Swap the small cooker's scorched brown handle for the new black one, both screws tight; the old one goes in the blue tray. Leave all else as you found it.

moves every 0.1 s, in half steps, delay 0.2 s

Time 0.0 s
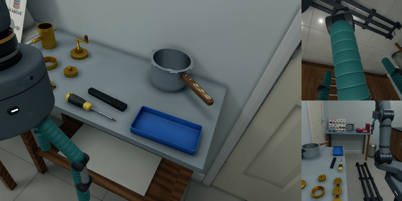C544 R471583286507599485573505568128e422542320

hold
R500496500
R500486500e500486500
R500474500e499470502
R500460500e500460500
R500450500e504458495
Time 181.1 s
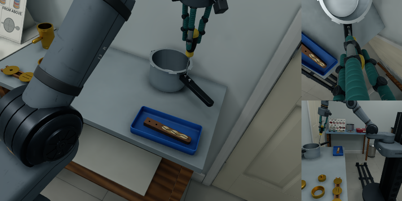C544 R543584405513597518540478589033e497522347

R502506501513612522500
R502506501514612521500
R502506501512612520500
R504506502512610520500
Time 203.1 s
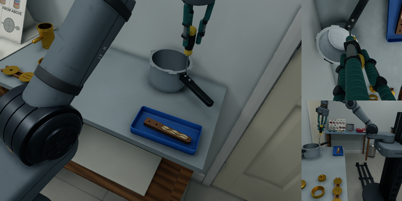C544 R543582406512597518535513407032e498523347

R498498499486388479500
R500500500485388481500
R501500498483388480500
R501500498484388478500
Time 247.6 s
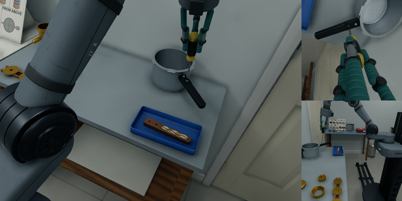C544 R544584399515597517427499568031e494519343

R499490502498492499500
R499488502493452492500
R502494501489410483500
R503498499488392480500
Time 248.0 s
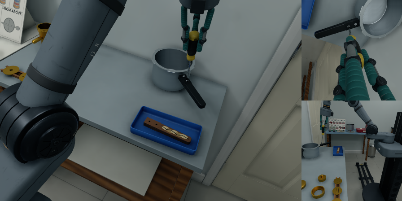C544 R544583399515598517423501563031e494519343

R500500500488388480500
R500498500486388479500
R500498500486388479500
R500498500487388482500
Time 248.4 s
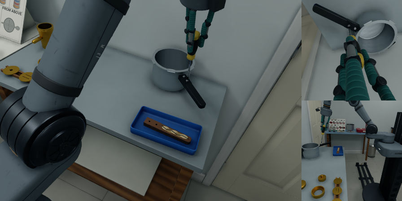C544 R545583399515597518402517488031e496517341

R500500500487388482500
R500500500488388480500
R498500499486388479500
R498498499486388479500
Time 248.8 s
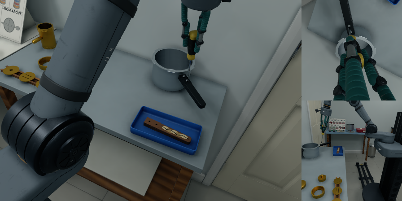C544 R545583399513597520447524419031e498517339

R500500500485388481500
R502500501485386481500
R500500500487388482500
R500500500488388480500
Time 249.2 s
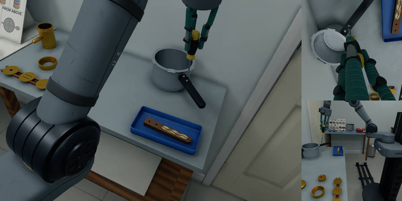C544 R544583399511598519529515405031e501518338

R501500498486388479500
R500500500486388479500
R500500500486386479500
R500500500486388479500
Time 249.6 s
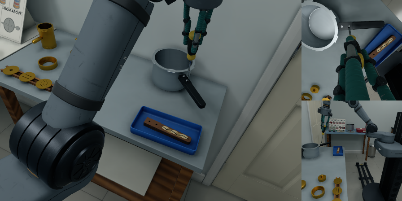C544 R544583399510598518586500448031e503520339

R501500498485388481500
R498500499485388481500
R500500500486388479500
R500500500486388479500
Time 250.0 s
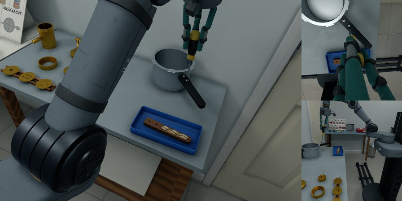C544 R545583399511598515590484540031e505522340

R500500500486386479500
R500500500486388479500
R500500500487396482500
R501504498492434489500
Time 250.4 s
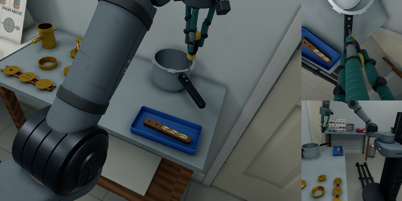C544 R544583399513598515527482595031e504522339

R498510499499482497500e505502491
R498510499505542507500
R497506496510590516500
R499506497512610520500
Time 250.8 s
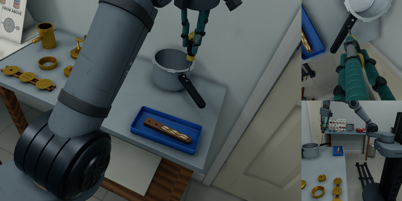C544 R544584399514598516493485599031e505522338

R498506499513612522500
R500506500513614522500
R500506500513614522500
R500506500511612522500
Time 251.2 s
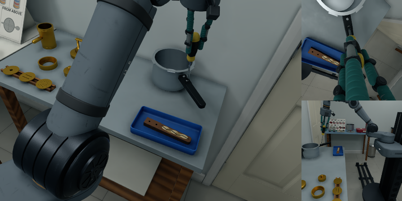C544 R544584399513598516559479578031e504521338

R500504500513612522500
R500504500513614522500e504500497
R500504500513614522500
R500504500513612522500
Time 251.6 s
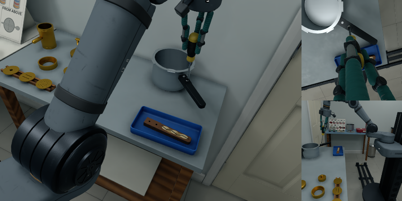C544 R544584399511598517599490495031e504521338

R500504500514612521500
R497504501512612520500
R499504502511612522500
R500504500513612522500
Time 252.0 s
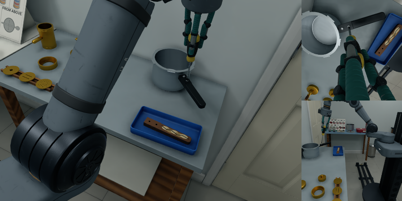C544 R544584399511598519563508423031e503519337

R500504500514612521500
R500504500514612521500
R499504502511614522500
R499504502511612522500
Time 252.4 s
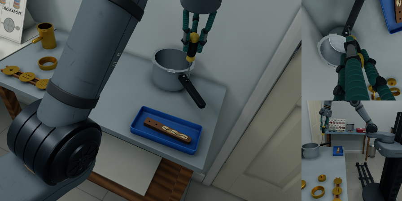C544 R544584399513597520483522404031e501517337

R500504500514612521500
R500504500514614521500
R500504500513612522500
R501504503511612522500
